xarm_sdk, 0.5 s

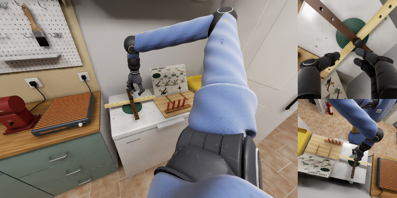R 642 -520 170, 15 -12 -98, 98 15 13, 39, tips 0 -32 176, 15 30 178, -15 30 178. Base. Head -49 35. Camera 112 -74 589, 54 -61 -58, -75 -66 0
arm.set_servo_cartesian([642.3, -520.0, 170.0, 172.2, 8.2, 97.6])
arm.set_gripper_position(218)
arm.move_thumb(0.0, -31.6, 175.9)
arm.move_index(15.2, 30.4, 177.7)
arm.move_middle(-15.2, 29.6, 177.7)
base.move(0.0, 0.0, 0.0)
head.move(-48.6, 35.1)

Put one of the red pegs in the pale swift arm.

arm.set_servo_cartesian([578.3, -552.8, 185.2, 177.4, 17.1, 136.9])
arm.set_gripper_position(210)
arm.move_thumb(0.0, -30.2, 176.5)
arm.move_index(15.2, 29.0, 178.3)
arm.move_middle(-15.2, 28.6, 177.7)
